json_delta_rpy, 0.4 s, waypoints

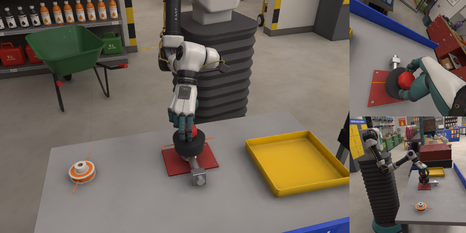R 481 -346 116, 1 1 -100, 80 -59 0, 53, tips 15 13 125, 24 80 125, 6 81 125, -10 40 66, -21 39 59. Base. Camera 1110 -629 638, -77 29 -56, 38 93 -3

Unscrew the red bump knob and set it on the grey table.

{"arm": {"position": {"x": 0.3, "y": 0.3, "z": -0.5}, "rotation": {"roll": -0.5, "pitch": 0.8, "yaw": -50.0}, "thumb": {"thumb_x": 0.0, "thumb_y": 0.3, "thumb_z": 0.0}, "middle": {"middle_x": 0.0, "middle_y": 0.3, "middle_z": 0.0}, "ring": {"ring_x": 0.0, "ring_y": -0.2, "ring_z": -0.6}, "little": {"little_x": 0.2, "little_y": -0.1, "little_z": 0.1}}}
